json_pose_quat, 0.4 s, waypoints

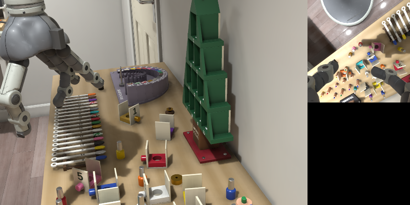R 438 -88 224, 0 0 -100, 53 85 0, 69, tips 0 -57 176, 30 125 157, 0 36 164, -30 125 157. Camera 601 -733 513, 5 91 -41, 100 -8 -6
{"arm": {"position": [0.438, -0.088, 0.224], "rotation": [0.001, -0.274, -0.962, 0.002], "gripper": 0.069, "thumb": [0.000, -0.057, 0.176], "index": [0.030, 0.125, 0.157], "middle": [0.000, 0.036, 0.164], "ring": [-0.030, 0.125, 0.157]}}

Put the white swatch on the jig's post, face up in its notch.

{"arm": {"gripper": 0.036, "thumb": [0.000, -0.039, 0.161], "middle": [0.000, 0.018, 0.160]}}
